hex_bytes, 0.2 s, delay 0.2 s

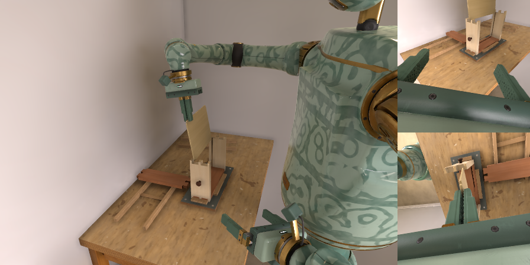R -40 316 806, 14 97 -19, -93 19 32, 3. L 105 434 465, -46 18 87, 88 26 40, 110. Base. Camera 1477, -1 42 91, 100 2 0

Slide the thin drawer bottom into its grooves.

7E080281380080A800FFF800800800800800800000800800800
